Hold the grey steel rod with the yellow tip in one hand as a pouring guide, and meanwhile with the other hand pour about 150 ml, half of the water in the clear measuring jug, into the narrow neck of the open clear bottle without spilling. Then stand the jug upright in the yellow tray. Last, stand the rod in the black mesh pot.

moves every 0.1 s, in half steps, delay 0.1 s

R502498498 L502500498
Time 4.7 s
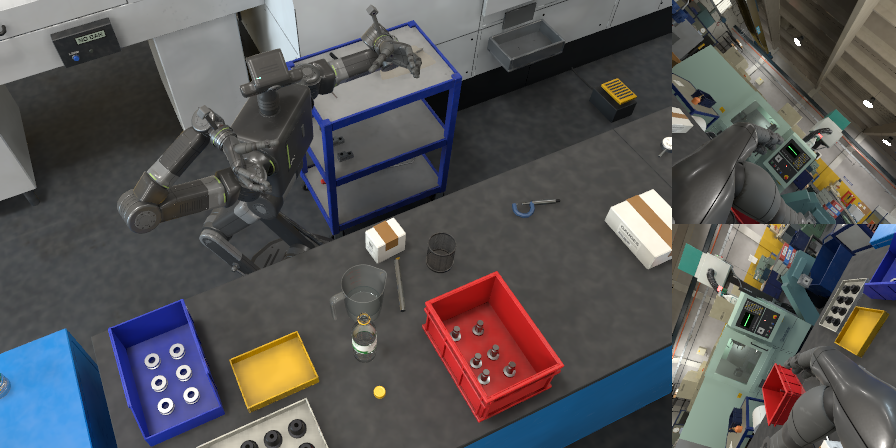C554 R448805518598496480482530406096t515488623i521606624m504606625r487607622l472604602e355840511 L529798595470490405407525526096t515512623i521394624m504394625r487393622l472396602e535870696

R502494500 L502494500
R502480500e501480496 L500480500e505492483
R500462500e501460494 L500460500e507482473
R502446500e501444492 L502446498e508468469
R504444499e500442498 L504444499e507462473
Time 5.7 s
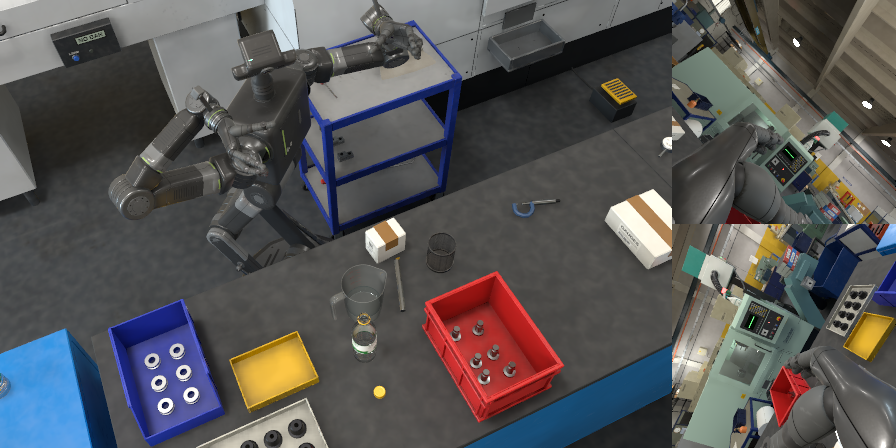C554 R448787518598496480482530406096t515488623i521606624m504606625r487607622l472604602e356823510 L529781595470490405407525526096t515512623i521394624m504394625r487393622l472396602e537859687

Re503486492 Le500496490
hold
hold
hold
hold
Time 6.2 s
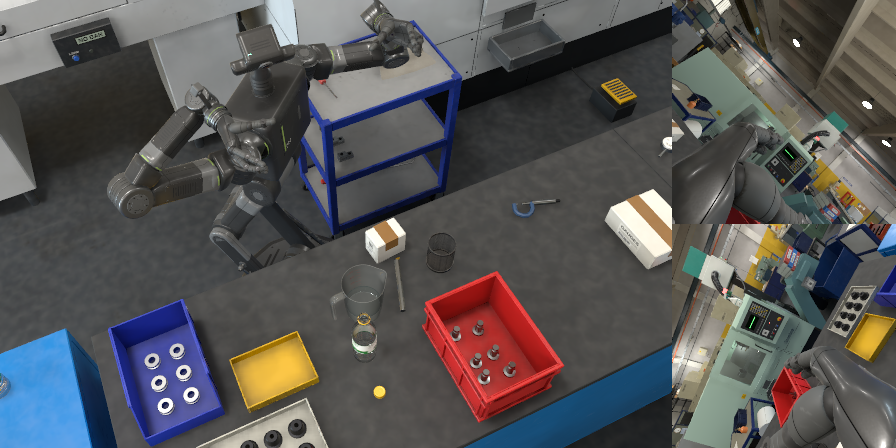C554 R448786517598496480482530406096t515488623i521606624m504606625r487607622l472604602e356820508 L529779595470490405407525526096t515512623i521394624m504394625r487393622l472396602e537858686

R503496484499496504500t500503501i500497501m500497500r500497500l500498501
R505492464501492508500t500505501m500499500r500496500
R504484432501486514500t500516504i500492503m500495501l500498501
R505480405501482518500t500504501i500498501m500499500 L505500497
R506480389500478522500t500496499i500501500m500499500
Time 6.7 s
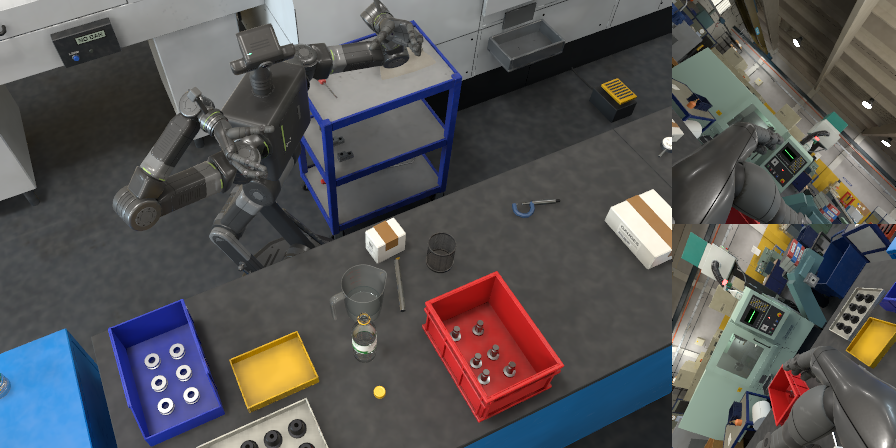C554 R448784509599502486486529405088t515498626i521600626m504603626r488603622l472602603e361824501 L529779595470490405407525526096t515512623i521394624m504394625r487393622l472396602e537858686

R509486384500478524500t500493498e551550442
R515500387498478524500e530546467
R521518398496478520500e518550479
R528536416493478515500e501546496
R532546427494480513500e477540514
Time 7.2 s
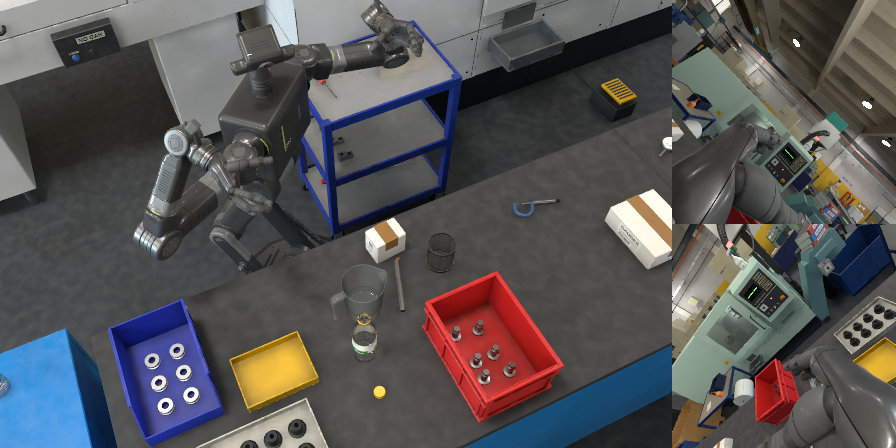C554 R451785484598520507501527404095t515492624i521601626m504603626r488603622l472602604e373837487 L530779595470490405407525526096t515512623i521394624m504394625r487393622l472396602e537858686

R533556429492482511500e465534524
R536562423492480513500
R540568418492476513500
R542572414492476513500
R543572412490476512500
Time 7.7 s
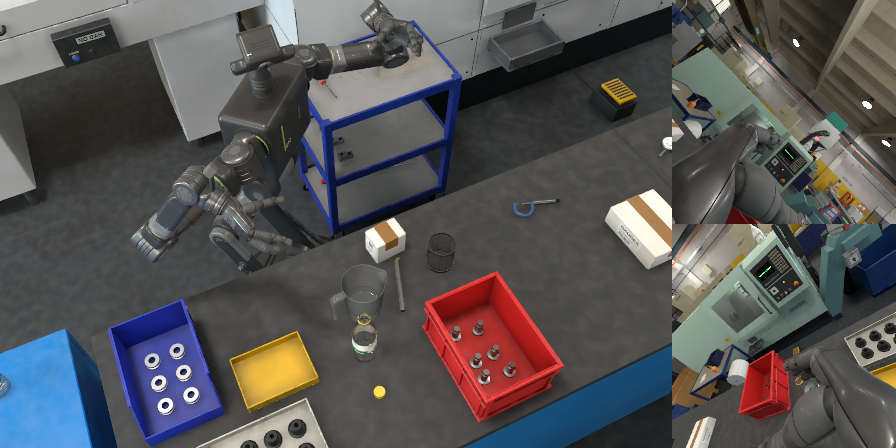C554 R459798468593530521515521403096t515491624i521601626m504603626r487603622l472602604e368845490 L529779595470490405407525526096t515512623i521394624m504394625r487393622l472396602e537858686

R545572413489476514500
R543572419489476514500
R544574425490478512500
R545580433490480510500
R547588446488482508500
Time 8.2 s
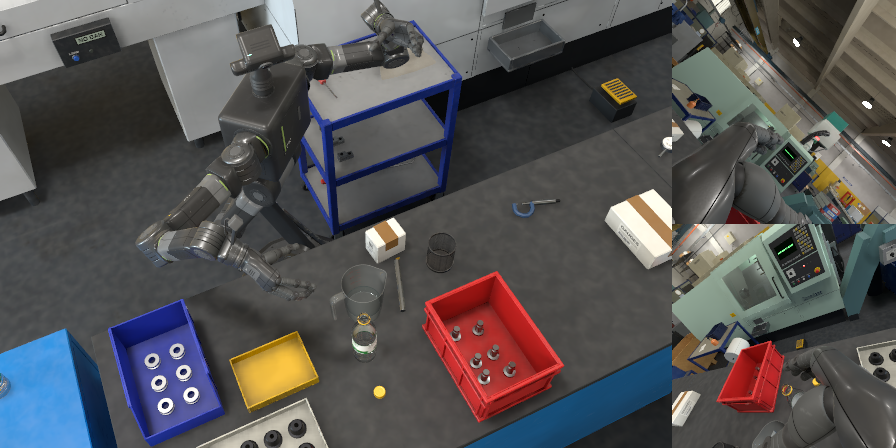C554 R470819446582543538535515408096t515491624i521601626m504603626r487603622l472602604e372845487 L530779595470490405407525526096t515512623i521394624m504394625r487393622l472396602e537858686

R548594458487484506500
R549598464485486503500
R549598468485486503500
R549598468487486504500
R549596468487486502500
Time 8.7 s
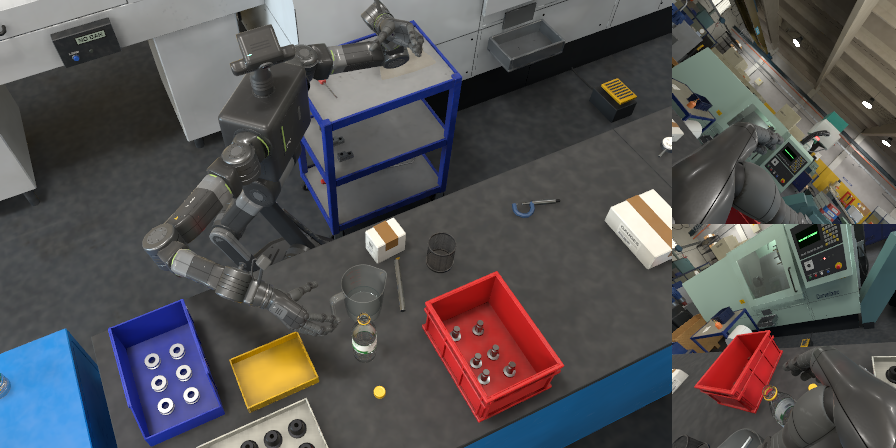C554 R481843436574551544548507412096t515491624i521601626m504603626r487603622l472602604e377844484 L530779595470490405407525526096t515512623i521394624m504394625r487393622l472396602e537858686

R547594468487486502500
R542582473487488504500
R530558481491492502500
R518534491494496501500
R507514497
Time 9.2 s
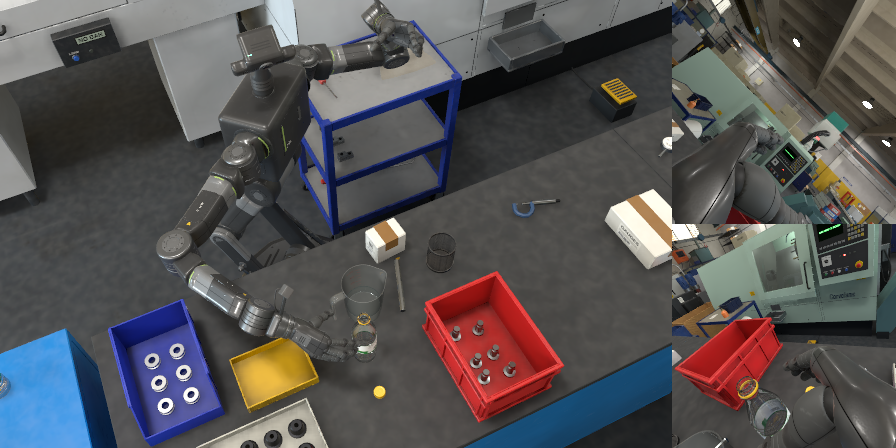C554 R491863429568556547556501417096t515491624i521601626m504603626r487603622l472602604e386844479 L530779595470490405407525526096t515512623i521394624m504394625r487393622l472396602e537858686

hold
hold
hold
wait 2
R501496504
R501494504
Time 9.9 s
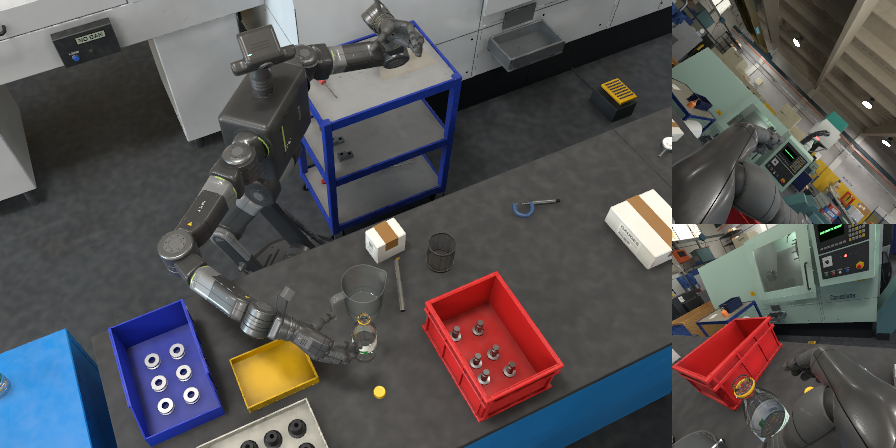C554 R491864429568557546556500417096t515491624i521601626m504603626r487603622l472602604e386844479 L530779595470490405407525526096t515512623i521394624m504394625r487393622l472396602e537858686

R501494504
hold
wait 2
R506506503
R513514505
R524528511
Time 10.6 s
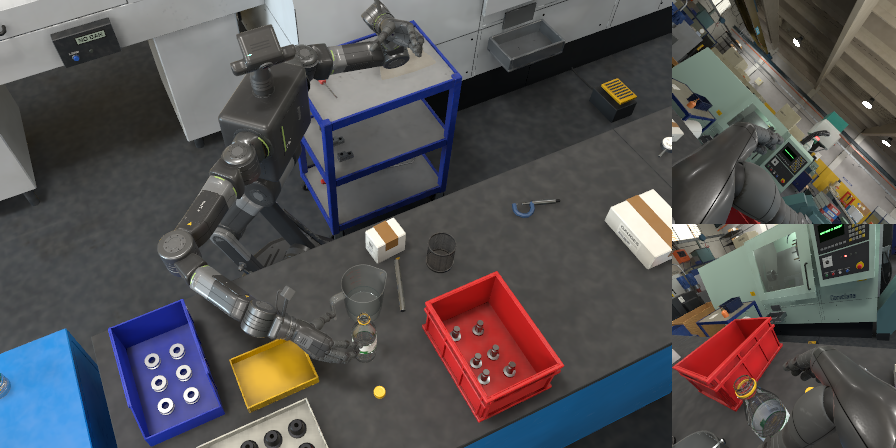C554 R491864429568557546556500417096t515491624i521601626m504603626r487603622l472602604e386844479 L530779595470490405407525526096t515512623i521394624m504394625r487393622l472396602e537858686

R534534516t500504501i500501500m500498500r500497500l500501500
R541538522t500507501i500498500m500496500r500495500l500497502
R542534526t500506500m500496500r500495500l500494503
R538528525i500496500m500496500r500496500l500496502
R530524524i500497500m500496500l500498501
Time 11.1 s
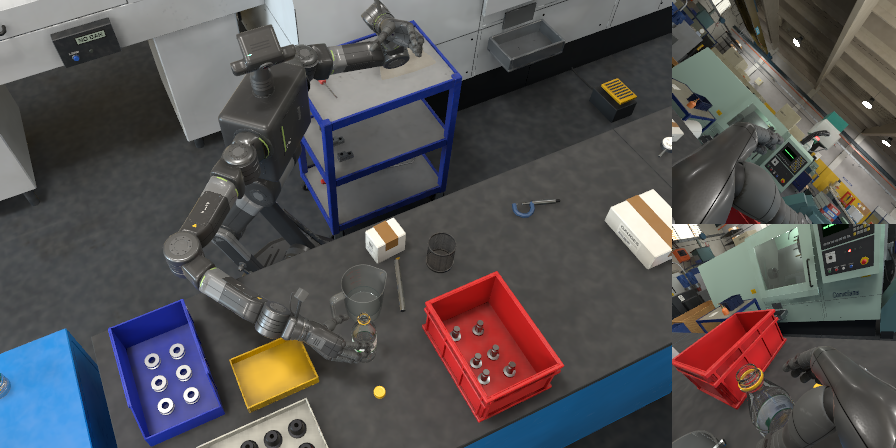C554 R499872433568557547557500418086t515498625i521599626m504599626r488598622l472599605e390844477 L530779595470490405407525526096t515512623i521394624m504394625r487393622l472396602e537858686

R521516518t500501500i500501500m500500499
R514508513t500506501i500499500m500499500
Rt500499500m500499500
R501500504t500498500
hold
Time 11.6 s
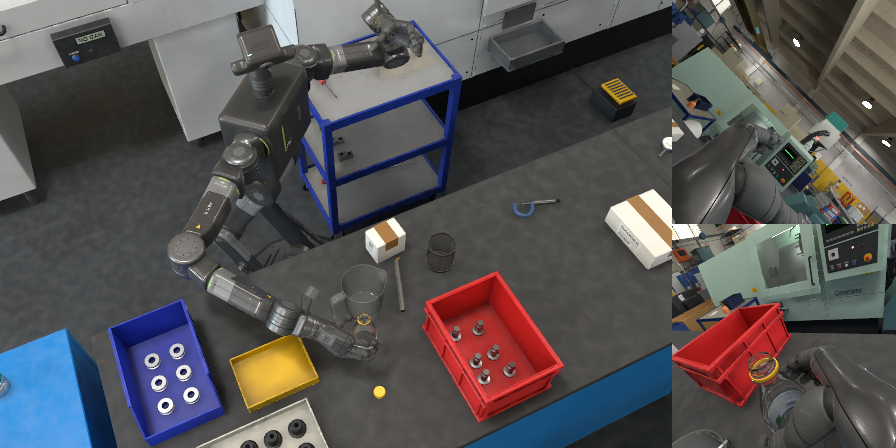C554 R504876436568557546557500417080t515501625i521596626m504596625r488596622l472597606e392844477 L530779595470490405407525526096t515512623i521394624m504394625r487393622l472396602e537858686

R500498502
hold
Rt500504500i500497500m500495500r500495500l501496502
hold
Rt500504500m500495500r500495500
Rt500504500i500498500m500495500r500495500l500497501
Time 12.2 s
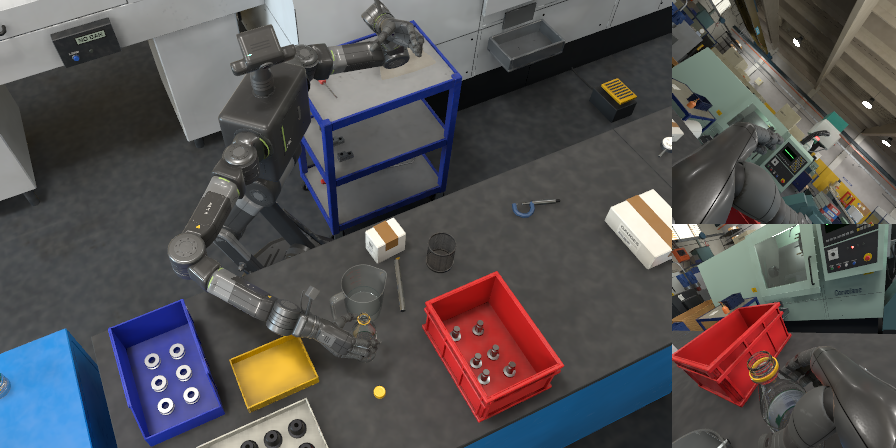C554 R504876436568557546556500417075t515502625i521593626m504591625r488591622l473593608e392844477 L530779595470490405407525526096t515512623i521394624m504394625r487393622l472396602e537858686

Rt500504500i500498500m500495500r500495500l500494501
Rt500504500i500498500m500495500r500495500l500492501
Rt500504500i500497500m500495500r500495500l500493500
Rt500504500m500495500r500495500l500494500
Rt500504500i500498500m500495500r500495500l500494500
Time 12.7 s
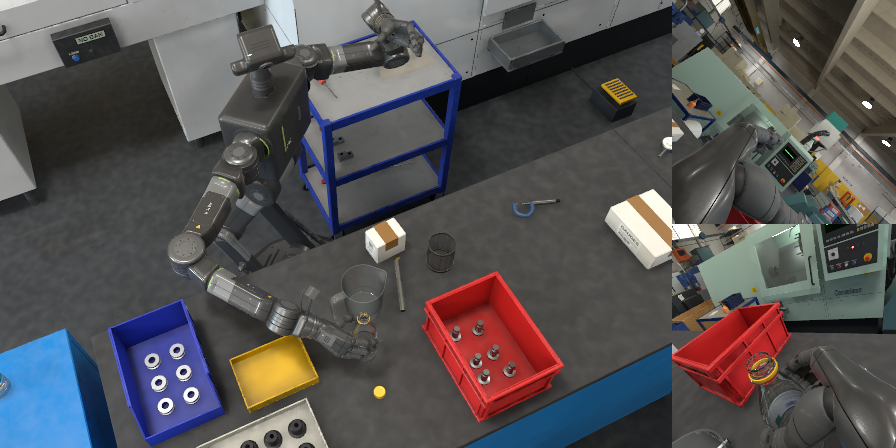C554 R504876436568557546556500417065t515507625i521590626m504585625r488584622l473584609e392844477 L530779595470490405407525526096t515512623i521394624m504394625r487393622l472396602e537858686

Rt500499500i500497500m499500500r500495500l500494500
Rm500501500r500495500l500494500
Ri500497500r499500500l500494500
Ri500497500r500501500l500494500
Rl500495500
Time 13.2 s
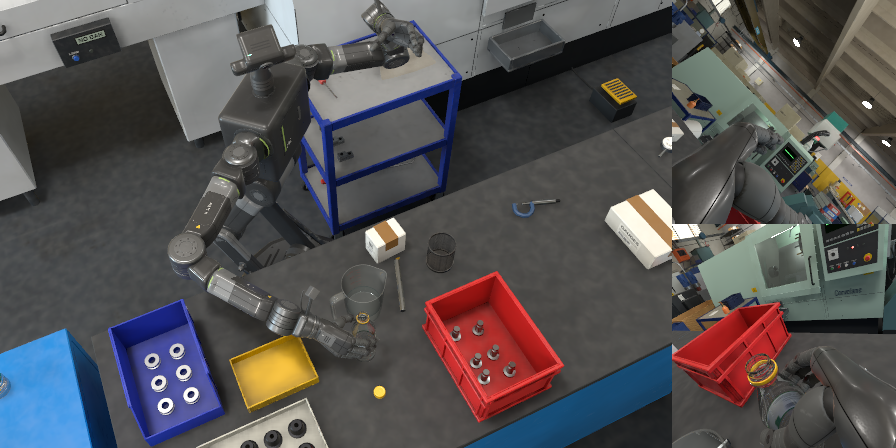C554 R504876436568557546556500417063t515506625i521585626m504584625r487579622l473573609e392844477 L530779595470490405407525526096t515512623i521394624m504394625r487393622l472396602e537858686

Ri500497500l500495500
Ri500497500l500495500
Ri500497500l500495500
Ri500496500l500495500
Ri500495500l500495500
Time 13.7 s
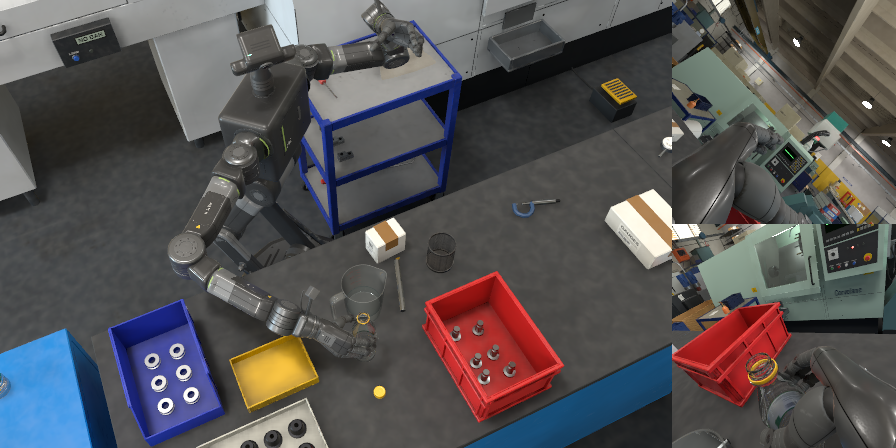C554 R504876436568557546556500417061t515507625i521581626m504584625r488580622l472565609e392844477 L530779595470490405407525526096t515512623i521394624m504394625r487393622l472396602e537858686

Ri500494500l500501500
Ri500494500
Rt500502500i500498500l500509500
Rt500509500i500496499m500498500r500499500l500511500
Rt501516499i500493498m500496499r500498500
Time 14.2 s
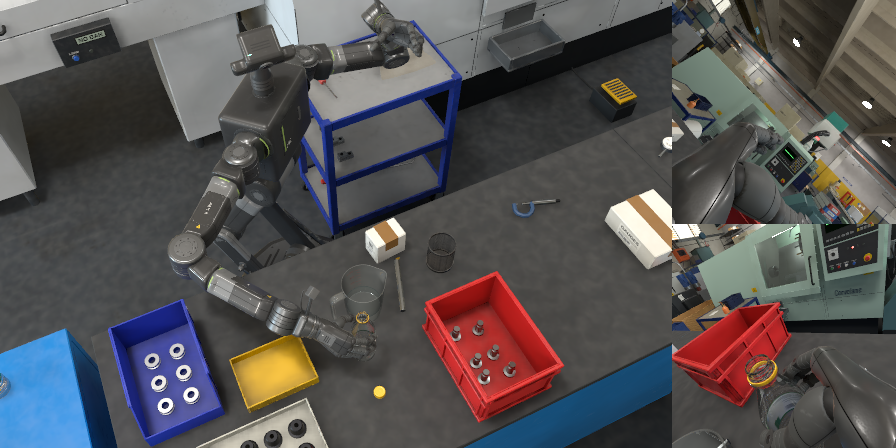C554 R504876436568557546556500417059t515506624i521576626m504584625r488580622l472570609e392844477 L530779595470490405407525526096t515512623i521394624m504394625r487393622l472396602e537858686

Rt501519499i500490498m500495499
Ri500489498r500497500
Rt500519498i500486498m500494499l500499500
hold
Ri499487498r500497499
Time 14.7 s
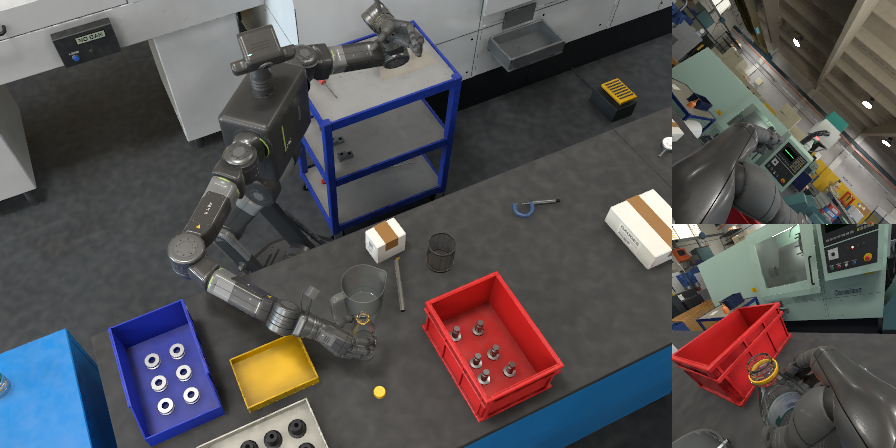C554 R504876436568557546556500417054t516509625i521576626m504581625r488579622l472575609e392844477 L530779595470490405407525526096t515512623i521394624m504394625r487393622l472396602e537858686

Rl501499500
hold
R500496502
R500484502
R500468502
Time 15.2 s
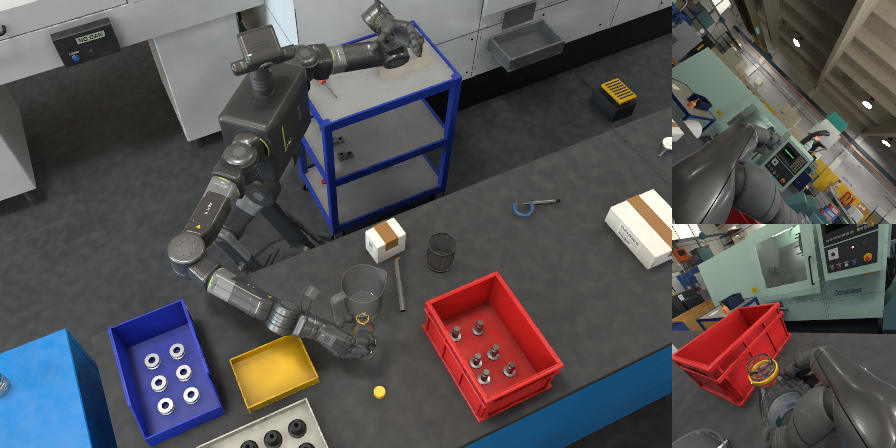C554 R504876436568557546556500417054t515509624i521575626m504580625r487578621l473574609e392844476 L530779595470490405407525526096t515512623i521394624m504394625r487393622l472396602e537858686

R500440502
R501418504
R503402505
R509396508
R518392513500498500500
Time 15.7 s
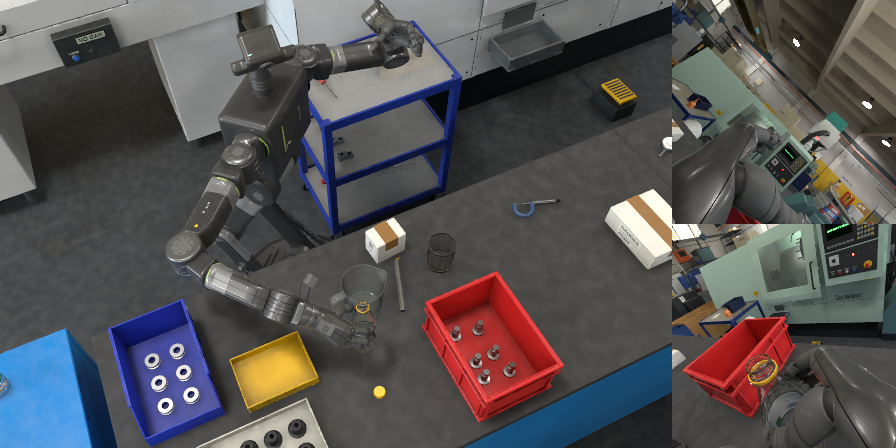C554 R504862436568557546556500417054t515509624i521575626m504580625r487578621l473574609e392843476 L530779595470490405407525526096t515512623i521394624m504394625r487393622l472396602e537858686

R527388521
R536390527500496500500
R541398532e551478489
R551420546500496500500e550474491
R558446560500494500500
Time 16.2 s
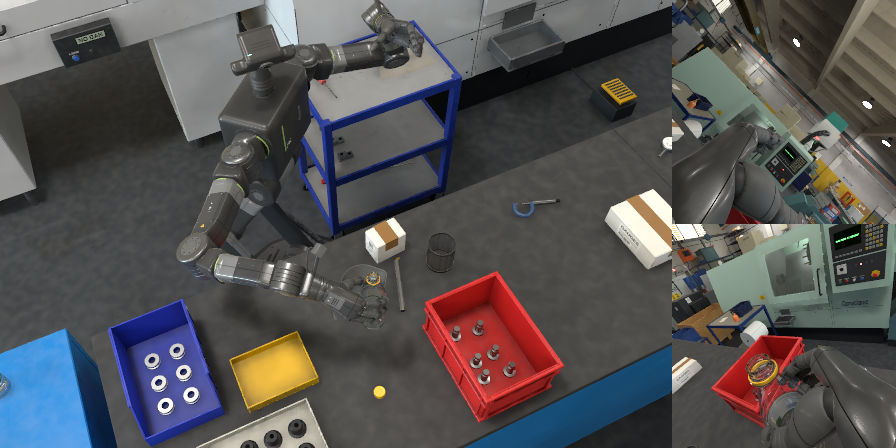C554 R512834442567557548558500419054t515509624i521575626m504580625r487578621l473574609e401841474 L530779595470490405407525526096t515512623i521394624m504394625r487393622l472396602e537858686

R570476574500492500500
R578496584500492500500
R581508588498494500500
R583510591498494500500
R583510591500492500500
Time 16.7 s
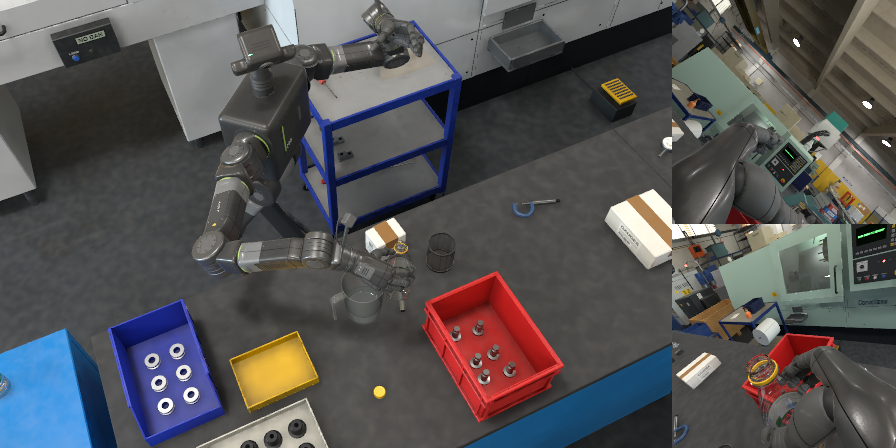C554 R530831460564557551563500422054t515509624i521575626m504580625r487578621l473574609e412837472 L530779595470490405407525526096t515512623i521394624m504394625r487393622l472396602e537858686

R581508590500492498500e557480500
R581510588500492500500e560480503
R579508588500492500500
R581508590500492500500
R581508590500494498500
